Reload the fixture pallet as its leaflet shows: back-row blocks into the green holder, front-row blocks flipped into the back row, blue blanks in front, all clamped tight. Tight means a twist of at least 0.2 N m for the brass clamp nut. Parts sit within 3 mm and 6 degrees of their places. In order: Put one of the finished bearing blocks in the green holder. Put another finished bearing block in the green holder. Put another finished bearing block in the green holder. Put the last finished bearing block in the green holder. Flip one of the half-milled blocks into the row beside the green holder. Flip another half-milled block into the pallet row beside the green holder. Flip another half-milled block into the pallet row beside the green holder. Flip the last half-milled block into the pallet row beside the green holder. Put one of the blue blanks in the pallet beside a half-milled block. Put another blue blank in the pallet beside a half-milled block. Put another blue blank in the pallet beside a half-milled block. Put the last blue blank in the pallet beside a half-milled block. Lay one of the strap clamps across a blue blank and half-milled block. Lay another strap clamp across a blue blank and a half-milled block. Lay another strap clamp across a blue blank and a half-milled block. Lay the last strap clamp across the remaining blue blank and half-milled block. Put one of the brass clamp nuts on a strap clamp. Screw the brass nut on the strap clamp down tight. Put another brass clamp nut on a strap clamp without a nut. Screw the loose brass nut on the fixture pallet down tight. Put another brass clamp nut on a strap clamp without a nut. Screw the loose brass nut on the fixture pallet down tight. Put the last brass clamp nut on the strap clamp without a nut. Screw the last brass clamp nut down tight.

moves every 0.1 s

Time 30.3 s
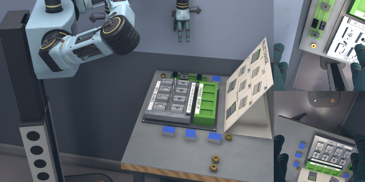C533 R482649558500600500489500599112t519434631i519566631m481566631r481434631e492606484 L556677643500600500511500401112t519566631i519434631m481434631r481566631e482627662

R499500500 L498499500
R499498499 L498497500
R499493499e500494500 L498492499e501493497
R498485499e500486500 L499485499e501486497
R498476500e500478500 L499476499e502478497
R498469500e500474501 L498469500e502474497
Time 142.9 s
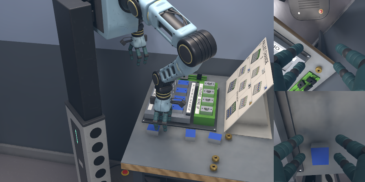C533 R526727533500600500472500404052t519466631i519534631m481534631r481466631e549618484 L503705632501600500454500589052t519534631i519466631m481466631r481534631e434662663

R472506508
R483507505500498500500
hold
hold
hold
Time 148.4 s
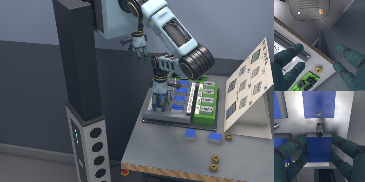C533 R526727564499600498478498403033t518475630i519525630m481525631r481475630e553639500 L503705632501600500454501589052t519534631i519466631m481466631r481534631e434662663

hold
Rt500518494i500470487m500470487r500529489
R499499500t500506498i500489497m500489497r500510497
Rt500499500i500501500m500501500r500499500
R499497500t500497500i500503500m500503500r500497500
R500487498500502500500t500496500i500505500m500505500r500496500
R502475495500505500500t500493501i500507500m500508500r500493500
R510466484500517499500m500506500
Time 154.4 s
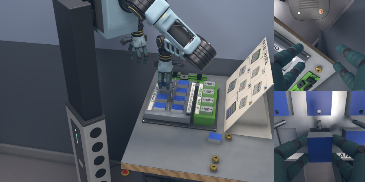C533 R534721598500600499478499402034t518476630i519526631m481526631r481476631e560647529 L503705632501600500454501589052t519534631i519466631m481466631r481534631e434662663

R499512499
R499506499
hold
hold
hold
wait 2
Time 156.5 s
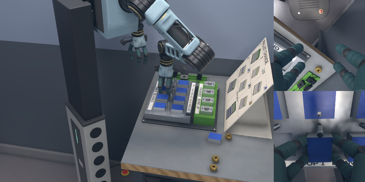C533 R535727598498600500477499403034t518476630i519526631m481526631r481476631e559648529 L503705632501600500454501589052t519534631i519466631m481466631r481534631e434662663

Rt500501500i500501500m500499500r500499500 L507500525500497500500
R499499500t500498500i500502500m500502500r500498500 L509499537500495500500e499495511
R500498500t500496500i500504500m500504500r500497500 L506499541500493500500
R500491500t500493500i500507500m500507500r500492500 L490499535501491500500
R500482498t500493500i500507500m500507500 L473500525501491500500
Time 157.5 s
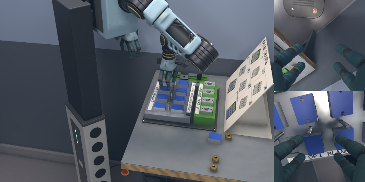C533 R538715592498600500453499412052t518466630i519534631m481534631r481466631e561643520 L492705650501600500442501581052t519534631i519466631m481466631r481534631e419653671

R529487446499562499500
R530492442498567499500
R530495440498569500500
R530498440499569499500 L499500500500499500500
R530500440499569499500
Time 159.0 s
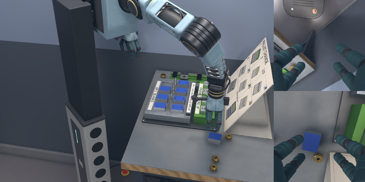C533 R578723524500600500518500598052t518466631i519534631m481534631r481466631e551609483 L492705649500600500441500581052t519534631i519466631m481466631r481534631e419653671

R507522484499519499500
R502512493
hold
hold
hold
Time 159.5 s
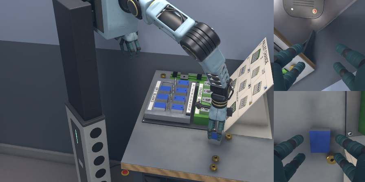C533 R581729519500600500535500594052t518466631i519534631m481534631r481466631e551613484 L492705649500600500441500581052t519534631i519466631m481466631r481534631e419653671

hold
hold
R499499501
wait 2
R499505502501500500500
R499510502501499500500
R499515501
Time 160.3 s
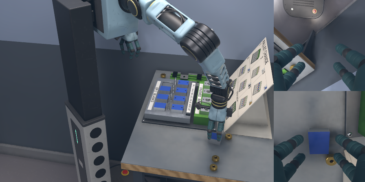C533 R581730520500600500534500594052t518466631i519534631m481534631r481466631e551614484 L492705649500600500441500581052t519534631i519466631m481466631r481534631e419653671

R499516501
R499512500
R498507501
hold
hold
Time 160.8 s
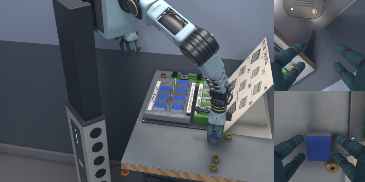C533 R581735520500600500533500594052t518466631i519534631m481534631r481466631e551618486 L492705649500600500441500581052t519534631i519466631m481466631r481534631e419653671

hold
Rt500505500i500494500m500495500r500505500
R499500500i500490500
Rt500505500i500495500m500495500r500505500
Rt500506500i500495500m500495500r500505500
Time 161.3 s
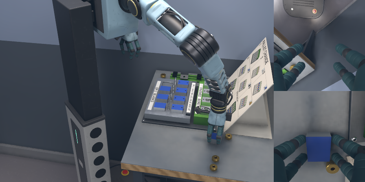C533 R581735520500600500533500594040t518472631i519527631m481529631r481471631e551618486 L492705649500600500441500581052t519534631i519466631m481466631r481534631e419653671

Ri500497500m500495500r500505500
Rt500501500m500495500r500505500
Rt500513496i500481494m500481494r500518495
R499498501t500524490i500464484m500466484r500534485
R499492501t500527488i500460480m500462480r500538481
R498483503t500524490i500464483m500466484r500534484
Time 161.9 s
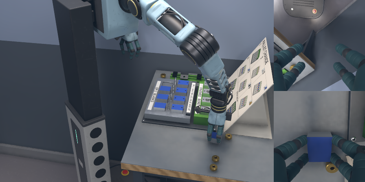C533 R580734520500600500533499594033t518476630i519525631m481525631r481475630e551618485 L492705649500600500441500581052t519534631i519466631m481466631r481534631e419653671

R494470512t500521492i500467485m500468485r500532486
R489459525i500467486m500469486r500530487
R482455542500499500500i500468486
R477458556500498500500t500520493
R473464566500497500500
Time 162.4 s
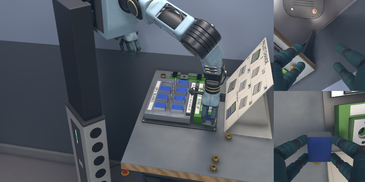C533 R574719534501600500532500595034t518476630i519525631m481525631r481475630e551610484 L492705649500600500441500581052t519534631i519466631m481466631r481534631e419653671

R471470571500497500500
R470476573500497500500e511534518
R470480575
R470484576500497500500
R469487576500497500500
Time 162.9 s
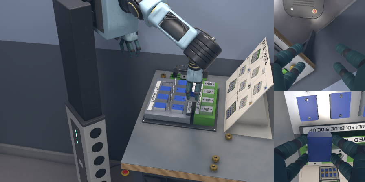C533 R561710563500600500528500596034t518476630i519525631m481525631r481475630e555624491 L492705649500600500441500581052t519534631i519466631m481466631r481534631e419653671

R469490576500497500500m500470487r500529488
R469493577501497500500
R468496577501497500500
R468499576
R468503575501497499500
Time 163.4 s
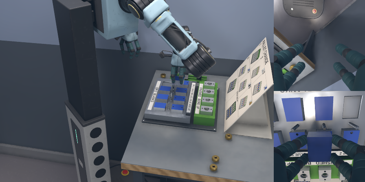C533 R547709594500600500525500597034t518476630i519525631m481525631r481475630e557646516 L492705650500600500441500581052t519534631i519466631m481466631r481534631e419653671

R470509572
R475516560501497500500
R480523545
R488526526501499500500e492507529
R494527512
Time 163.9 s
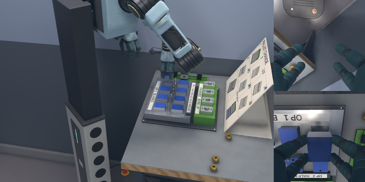C533 R538717615500600499522501598034t518476630i519525631m481525631r481475630e552655539 L492705650500600500441500581052t519534631i519466631m481466631r481534631e419653671

R498524502
R499520498
R500513498
hold
hold
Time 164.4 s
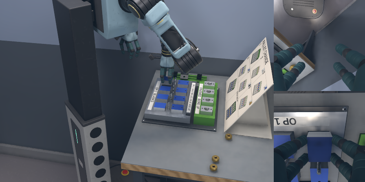C533 R538723615500600500522500598034t518476630i519525631m481525631r481475630e550656540 L492705650500600500441500581052t519534631i519466631m481466631r481534631e419652671

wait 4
R499499498
hold
R500499498
hold
hold
hold
R500501498
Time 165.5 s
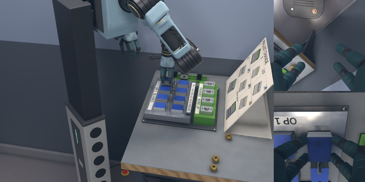C533 R538723615500600500522500598034t518476630i519525631m481525631r481475630e550656540 L492705650500600500441500581052t519534631i519466631m481466631r481534631e419652671

R500503498500499499500
R500507498
R499509499
R499507499
hold
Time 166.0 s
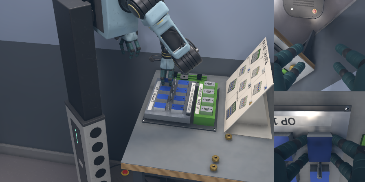C533 R538726614501600500521500598034t518476630i519525631m481525631r481475630e550656540 L492705650500600500441500581052t519534631i519466631m481466631r481534631e419652671

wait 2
Rt500514496i500475491m500476492r500523492
Rt500505499i500491498m500492498r500508498
Rt500499500i500501500m500501500r500499500
R500497499t500497500i500503500m500503500r500497500
R500489499t500495500i500505500m500504500r500495500
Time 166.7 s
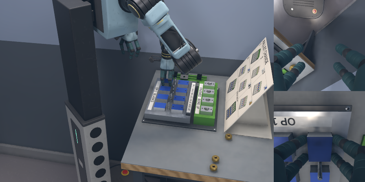C533 R538726614501600500521499598039t518473631i519528631m481528631r481472631e550656540 L492705650500600500441500581052t519534631i519466631m481466631r481534631e419652671

R500479499t500492500i500507500m500508500r500492500
R499472499t500494500m500506500r500494500
R499471499i500503500
R499479499
hold
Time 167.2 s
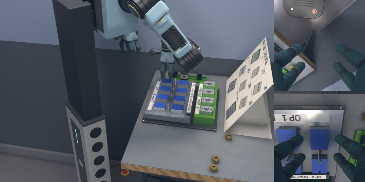C533 R538716614501600501521499598051t518466631i519534631m481534631r481466631e552655539 L492705650500600500441500581052t519534631i519466631m481466631r481534631e419652671

hold
hold
hold
R504498511501495500500t500506500i500494500m500494500r500506500
R509496523502488499500t500503500i500495500m500495500r500505500
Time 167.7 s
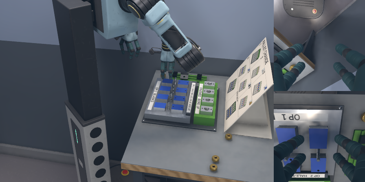C533 R539716616501600501519499598046t518469631i519531631m481532631r481468631e552655540 L492705650500600500441500581052t519534631i519466631m481466631r481534631e419652671

R515495538504473498500t500514497i500478495m500478495r500522495
R519496546506458496500t500504500i500495500m500495500r500504500
R520498549508447494500t500503501i500497501m500497501r500503501
R519500546509440492500t500504500i500493499m500492499r500507499
R518503543509437490500t500518494i500473489m500472488r500527489
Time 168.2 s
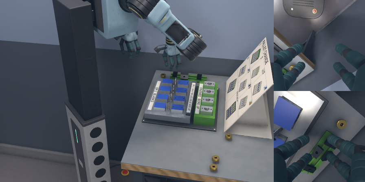C533 R545715635503599511456492589023t518479630i519518630m481518630r481482629e555650553 L492705650500600500441500581052t519534631i519466631m481466631r481534631e419652671

R517507540508437488500t500504499i500494498m500493498r500506498
R516514537508439487500t500495502i500510503m500511503r500490503
R514520533507443486500
R511525525506455488500
R508526516504468491500
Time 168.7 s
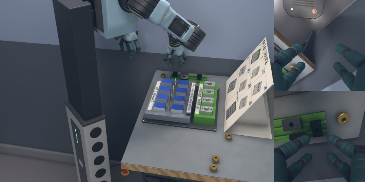C533 R550721649505597523407497536027t518478631i519521631m481521631r481479630e556645563 L492705650500600500441500581052t519534631i519466631m481466631r481534631e419652671

R504519507503482494500
R501511502
hold
hold
hold
hold
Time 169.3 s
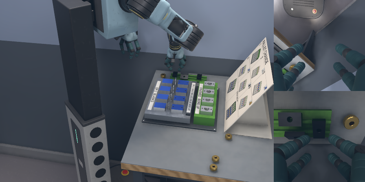C533 R551726651506596527402501521029t518477631i519522631m481523631r481477631e554645565 L492705650500600500441500581052t519534631i519466631m481466631r481534631e419652671

R500506499
R500512499
R500518499
R499519499
R499515498
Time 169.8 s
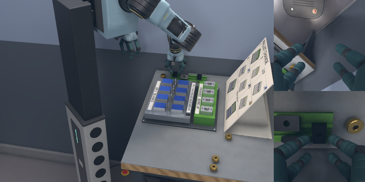C533 R552730652506596527402500521029t518477631i519522631m481523631r481477631e552647567 L492705650500600500441500581052t519534631i519466631m481466631r481534631e419652671

hold
hold
hold
hold
hold
R500500499t500504500i500495500m500495500r500504500
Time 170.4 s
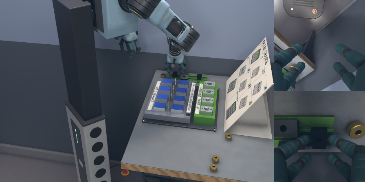C533 R551734651506596527402501521029t518477631i519522631m481523631r481477631e551647567 L492705650500600500441500581052t519534631i519466631m481466631r481534631e419652671

hold
Rt500504500m500495500r500504500
R500500499t500504500i500496500m500496500r500504500
Rt500501500i500498500m500499500r500501500
R499499499t500503499i500493498m500494498r500505499
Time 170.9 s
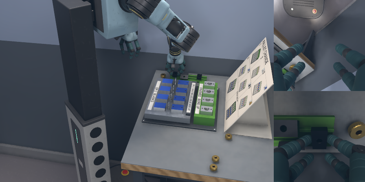C533 R552734651506596527402501521021t518482631i519519631m481517631r481482631e550647568 L492705650500600500441500581052t519534631i519466631m481466631r481534631e419652671

R499494499t500507497i500487495m500489496r500510496
R499488498500501501500t500509497i500485494m500487495r500512495
R500480496500504501500m500491496e512493493
R499474491499509501500t500510497i500485494m500494498r500506498
R499468481498520502500m500497499
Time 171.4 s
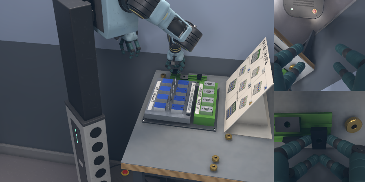C533 R551730651506596527403500524019t518482630i519517631m481506627r481492627e554646565 L492705650500600500441500581052t519534631i519466631m481466631r481534631e419652671

R498465471496532503500
R498466462495542504500
R497471457495548503500
R498477455496552502500
R497483454497553500500
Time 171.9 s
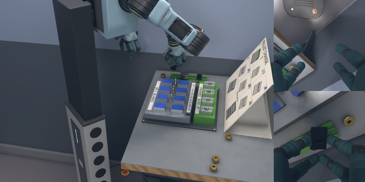C533 R551716636514598515431499572019t518482631i519517631m481506627r481493627e558647554 L492705650500600500441500581052t519534631i519466631m481466631r481534631e419652671

R498487455498553498500
R498491455498551497500
R498495457499549495500e492511479
R497500459499546494500e491511481
R498506465500539494500
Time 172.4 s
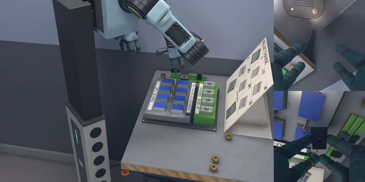C533 R552713618524597500494501600019t518482631i519517631m481506627r481493627e556651544 L492705650500600500441500581052t519534631i519466631m481466631r481534631e419653671

R498510473500530495500
R499509483500519497500
hold
hold
hold
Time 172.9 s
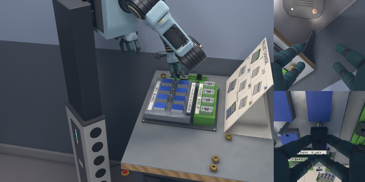C533 R552715611527596494522500598019t518482631i519517631m481506627r481493627e554654541 L492705650500600500441500581052t519534631i519466631m481466631r481534631e419653671

hold
R499501499501500502500
R499502499501500504500
R500503499501501505500
R500503499501501505500
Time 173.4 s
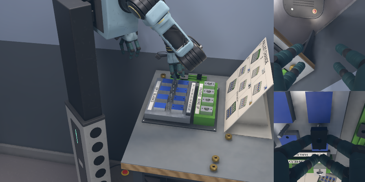C533 R552716611524597494522501598019t518482631i519517631m481506627r481493627e554654540 L492705650500600500441500581052t519534631i519466631m481466631r481534631e419653671

R500506499501500503500
R500509500
R500513499
R499515499
R499513499
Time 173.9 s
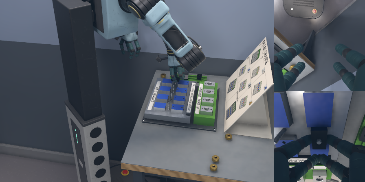C533 R552720612521598494522501597019t518482631i519517631m481506627r481493627e553654540 L492705650500600500441500581052t519534631i519466631m481466631r481534631e419653671

R499510499
R499506499
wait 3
Rt500505499i500492498m500498500r500501500
R500500499t501500500i500501500m500499500r500499500
Rt500498500i500502500m500502500r500498500
R500499499t500496500i500504500m500504500r500496500
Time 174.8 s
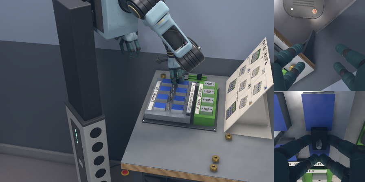C533 R552723612521598495522501598022t519481631i519519631m481507628r481491627e552655540 L492705650500600500441500581052t519534631i519466631m481466631r481534631e419653671

Rt500489500i500510500m500516502r500487502
R499498499t500486500i500514500m500521503r500480503
R499496499t500491500i500510500m500519503r500482503
R499493499m500513502r500487502
R499486499
